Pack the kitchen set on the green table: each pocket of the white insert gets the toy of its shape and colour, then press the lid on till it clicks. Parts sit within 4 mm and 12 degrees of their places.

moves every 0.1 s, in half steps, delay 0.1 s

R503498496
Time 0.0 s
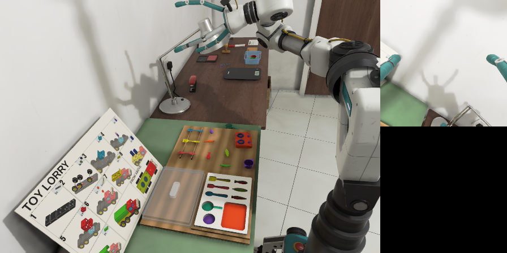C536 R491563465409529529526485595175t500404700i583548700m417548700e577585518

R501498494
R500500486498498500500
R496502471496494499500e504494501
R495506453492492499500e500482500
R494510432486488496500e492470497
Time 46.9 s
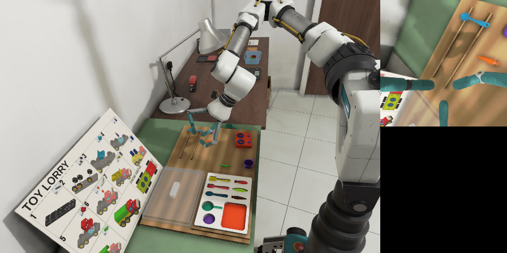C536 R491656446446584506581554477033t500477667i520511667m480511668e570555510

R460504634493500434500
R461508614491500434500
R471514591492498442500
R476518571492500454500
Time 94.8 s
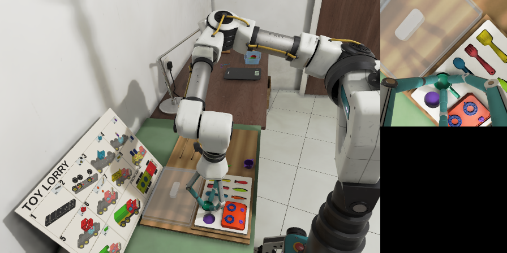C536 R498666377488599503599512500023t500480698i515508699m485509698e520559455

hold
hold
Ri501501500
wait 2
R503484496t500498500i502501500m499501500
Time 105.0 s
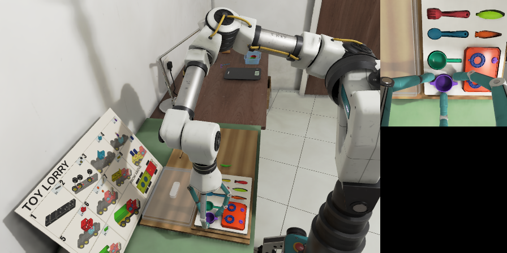C536 R498666366500600500571500430039t500474700i523513700m478513700e519555444

R500456500497486510500t500502500i497498499m503498499
R499454506495472521500t500498501i503501501m497502501
R494454511491456533500
R491458517492444541500
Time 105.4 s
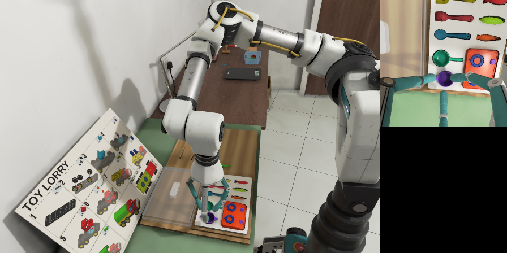C536 R497660366493600498577504437033t500476699i520511699m481511699e521552446

R487464522495436546500
R482470524499432548500
R478474525506430545500e534462541
R476478525512428542500
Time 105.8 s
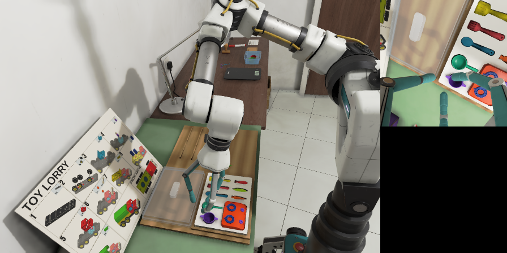C536 R493654369471595488591524466036t500476699i521512700m479512699e526544454

R474482527519428537500
R470486526526426532500
R468488528531426525500e519486525
R466488525534426517500e515490522
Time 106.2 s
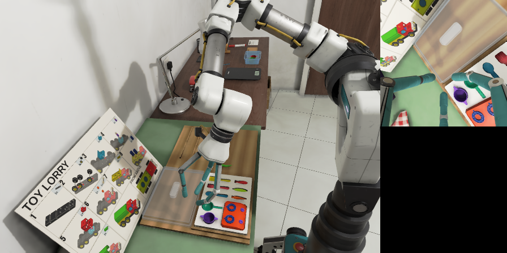C536 R488651374458589483590544508036t500476699i521512700m479512699e531540460

R464488525537426509500
R462490525538426501500
R460492525540426492500
R460494527539426483500
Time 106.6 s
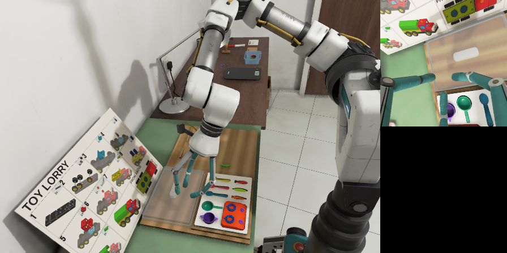C536 R482649378460590484575542551036t500476699i521512700m479512699e532539463

R458494524538428475500
R458496524535430471500
R459498520529434466500
R461502519525440465500
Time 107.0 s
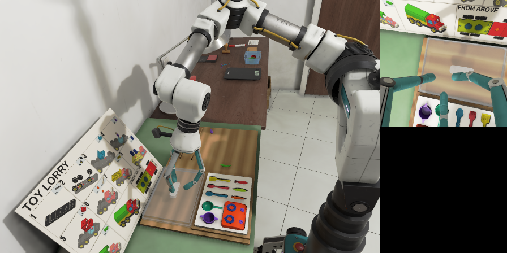C536 R476649383478597492553519583036t500476699i521512700m479512699e529546464

R465504517519450468500
R472506514514460474500
R482512510509472481500
R489514505506482489500
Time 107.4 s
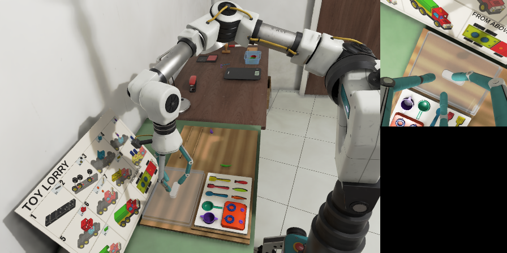C536 R472651387497600499531502595036t500476699i521512700m479512699e524554459

R496512501
hold
R502502498
hold
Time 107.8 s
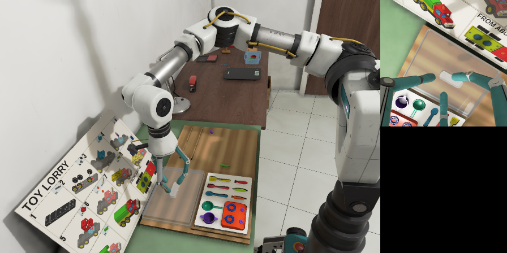C536 R471652387501600500525500597036t500476699i521512700m479512699e522557457

hold
hold
R500510498
R502522500
R502536500
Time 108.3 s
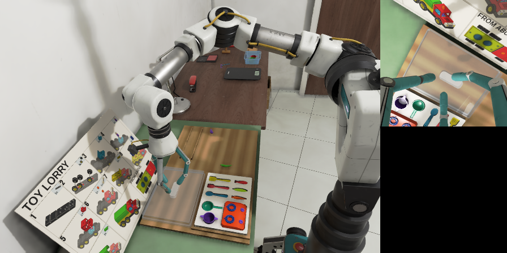C536 R471653388500600500525500597036t500476699i521512700m479512699e522557457

R502544500500502502500
R500544500
R500540498
R502532498
